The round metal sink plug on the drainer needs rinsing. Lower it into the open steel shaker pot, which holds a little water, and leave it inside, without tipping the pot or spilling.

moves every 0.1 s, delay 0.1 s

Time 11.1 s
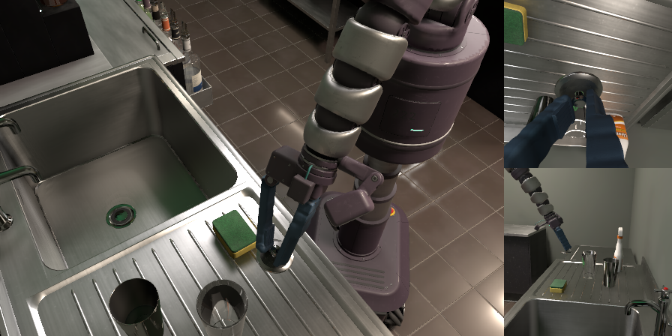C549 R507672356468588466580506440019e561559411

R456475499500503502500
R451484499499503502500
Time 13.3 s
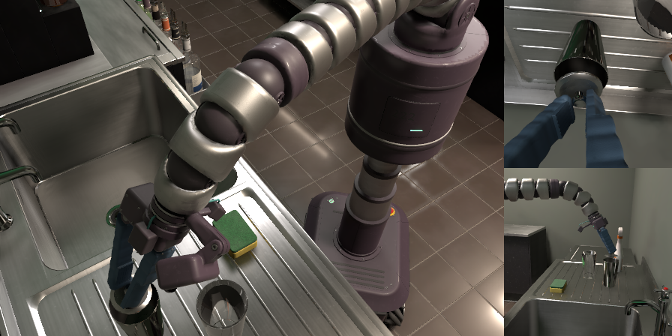C549 R452677336458587476568514428019e524602400

R502520501
R501521501
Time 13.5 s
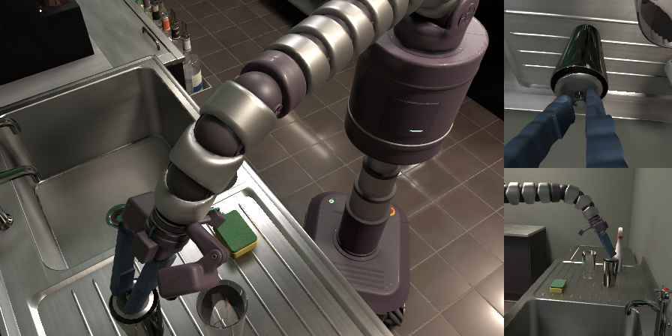C549 R452683336457587476568514428019e524605399

R501519502
R502515502
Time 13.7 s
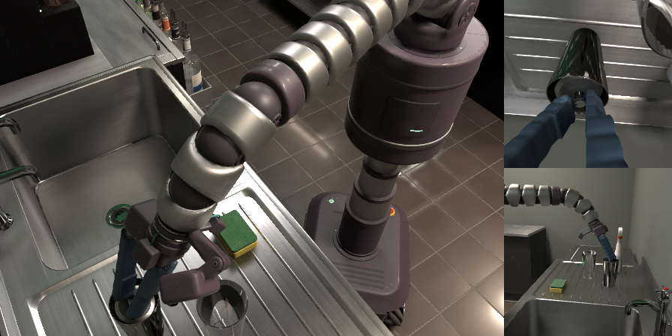C549 R452687336457587476568514428019e523608399

R502510501
R502506500
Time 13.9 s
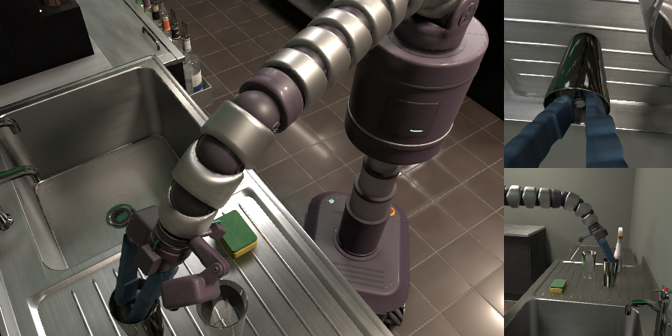C549 R452690337457587476568514428019e523609399

R501502500
hold
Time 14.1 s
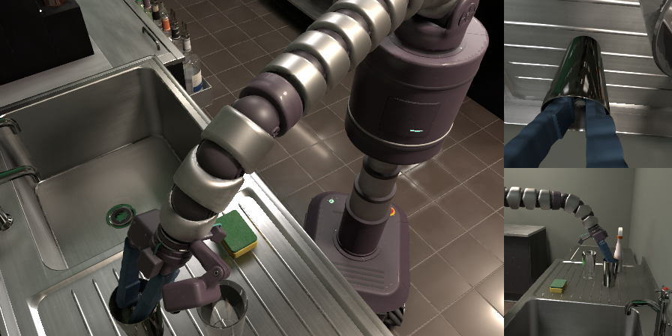C549 R452692336457587476568514428019e523610399

hold
hold
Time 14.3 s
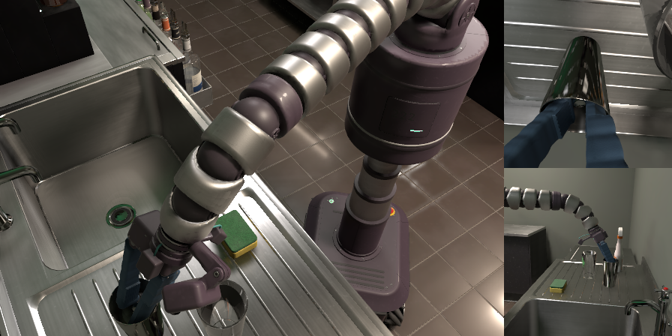C549 R452692336457587476568514428019e523610399

R502498501500500500510
R502498501500500500503
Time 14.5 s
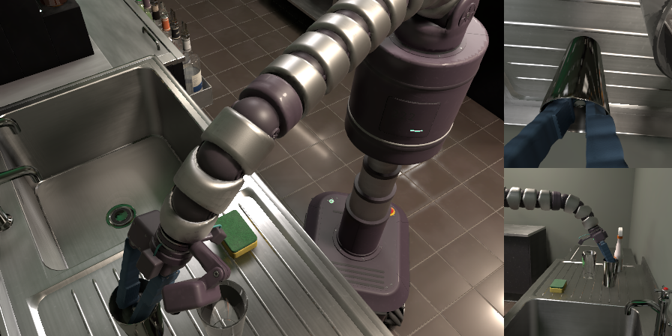C549 R452692336457587476568514428019e523610399

R502497501
R503492501
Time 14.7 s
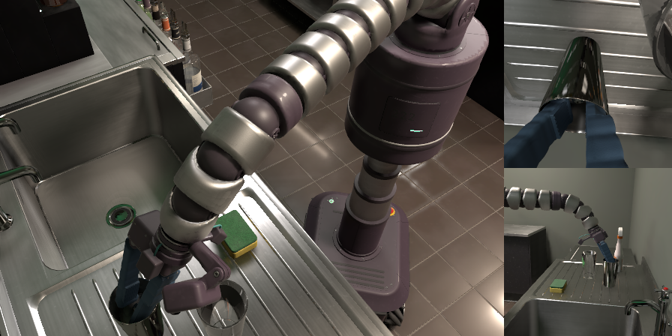C549 R452692336457587476568514428022e523610399

R505485502
R507478503
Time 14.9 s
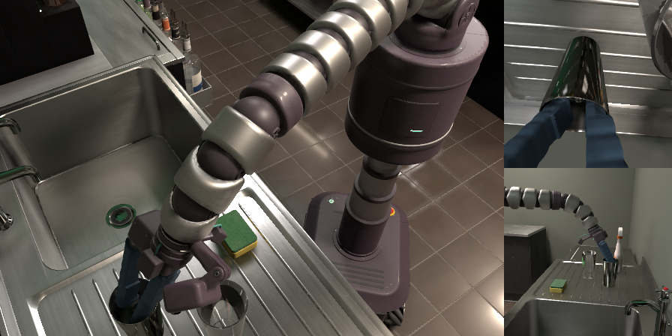C549 R452690336457587476568514428022e524606399

R508473503499500500500
R509470503497499502500e505468509
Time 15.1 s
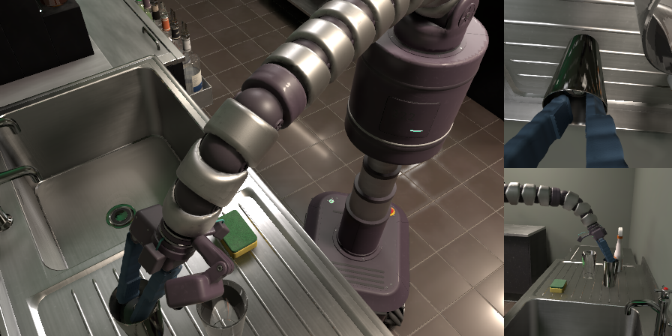C549 R454686337457587476568514428022e525599400

R509471505495499503500e507467514
R510471507494499504516e510469515
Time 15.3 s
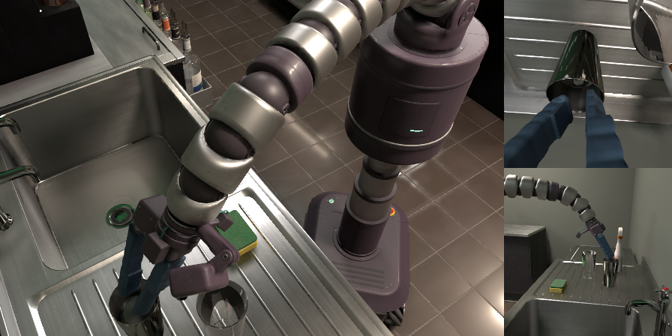C549 R456678338454584471568513428022e528591403

R512470508493499504500e515470518
R515468512492498504500e521468520
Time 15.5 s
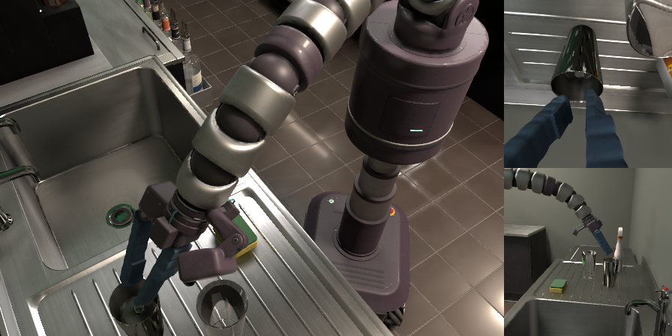C549 R458672340450580467568512428038e532583407

R515469514492498505516e526472517
R513476512493499504500e524480511
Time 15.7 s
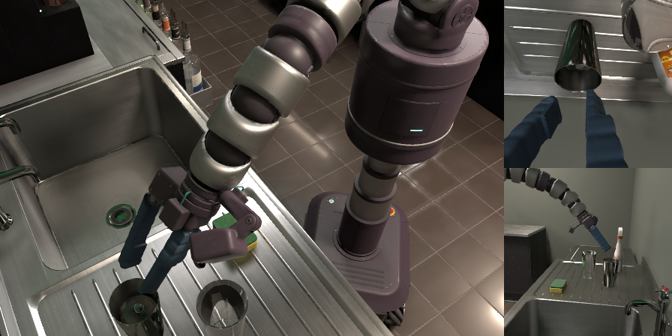C549 R461666343447575461569511428048e538576411

R510483509494499503500e518485506
R507485509494500504500
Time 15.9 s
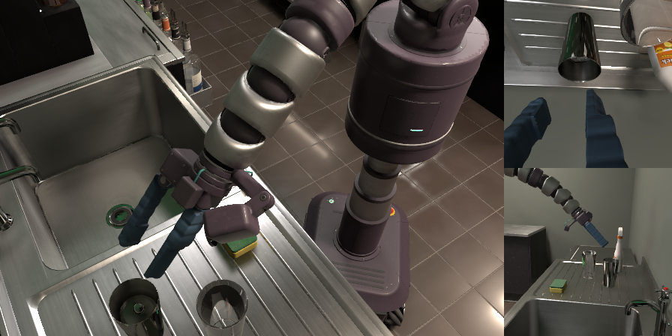C549 R463662345445571456569509428054e543573412

R507484510494500504500
R509485511495500504516
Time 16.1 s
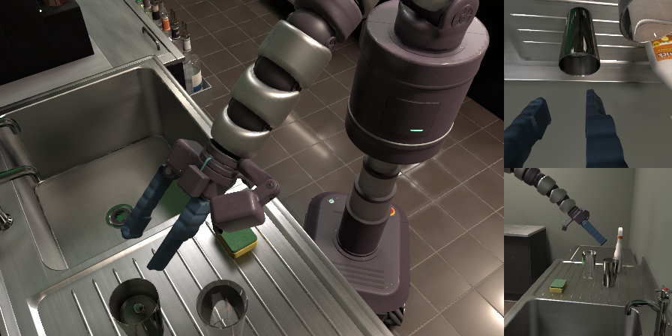C549 R464660347444568453569508428054e543568414

R510484513495501505500
R507485511496501505500
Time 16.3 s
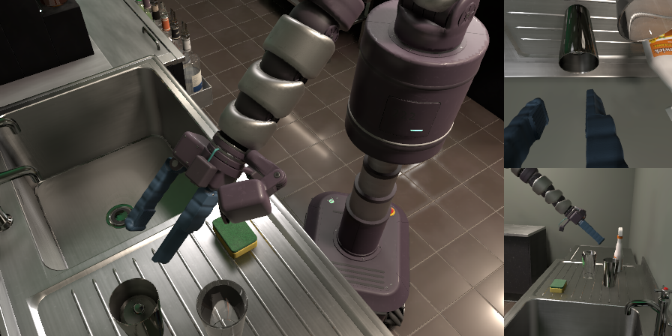C549 R466657349442563449569506428070e544565417

R505493507
hold
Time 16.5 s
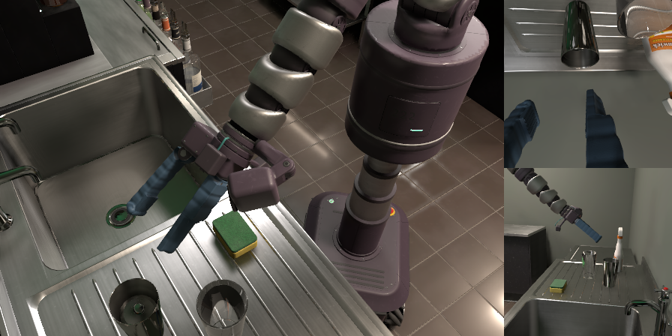C549 R467656350440561448569506428070e545564419

R501499500500500500500
R501498501
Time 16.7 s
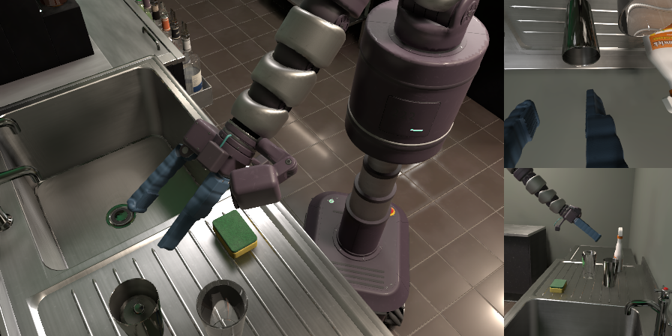C549 R467656350440561448569507428070e545564418

hold
R502498501
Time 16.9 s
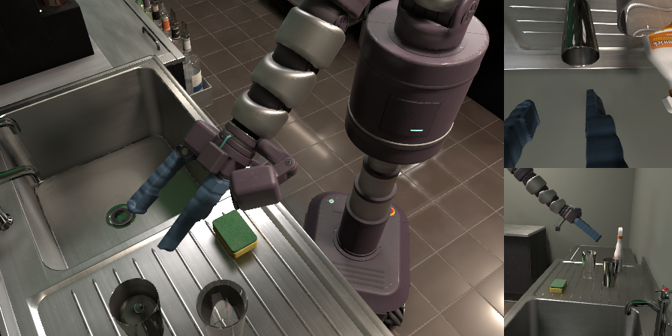C549 R467656350440561448569507428070e545564419

hold
hold
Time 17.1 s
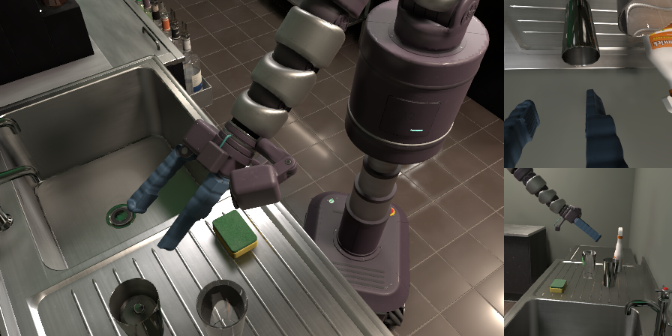C549 R467656350440561448569507428070e545564418

R501498501
hold
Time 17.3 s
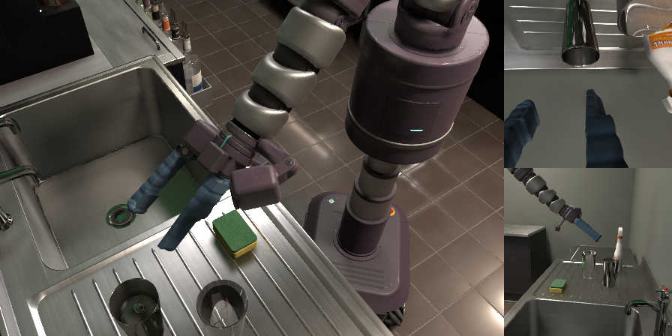C549 R467656350440561448569507428070e545564418

hold
hold
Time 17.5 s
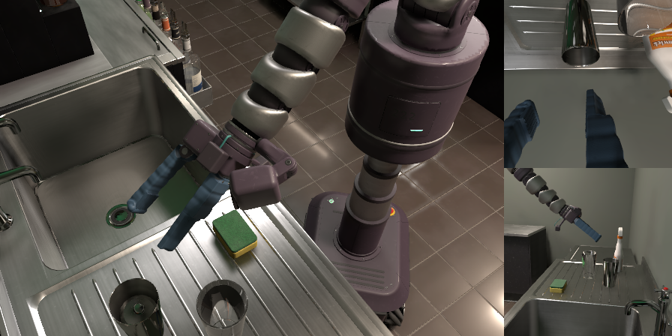C549 R467656350440561448569507428070e545564418

hold
hold
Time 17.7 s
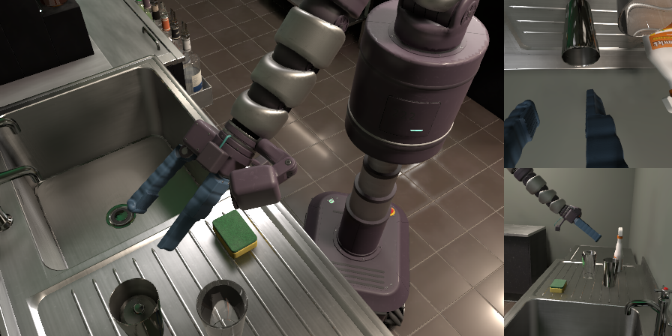C549 R467656350440561448569507428070e545564418

hold
hold
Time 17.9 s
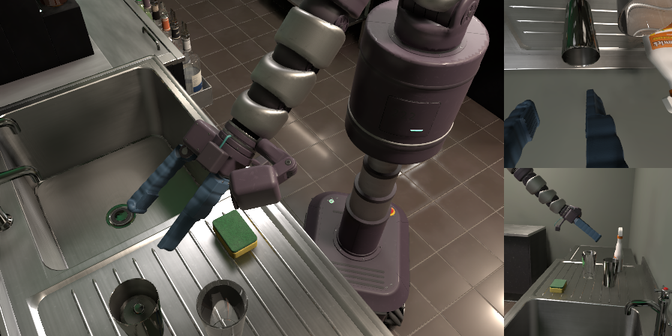C549 R467656350440561448569507428070e545564418

done
